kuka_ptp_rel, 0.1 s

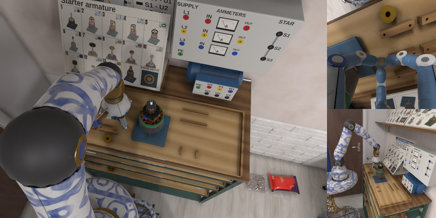R joints 6 14 15 119 -4 47 -30, 434 46 87, 0 1 -100, 76 65 0, 17, tips 0 -17 133, 14 8 133, -15 8 133. Torso joints 506. Base. Camera 120 -158 797, 48 7 -87, 22 -97 4

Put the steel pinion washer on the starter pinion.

PTP_REL {A1 1.16, A2 -2.65, A3 -0.40, A4 -1.82, A5 0.98, A6 4.36, A7 -2.15}
GRIP(2.4)
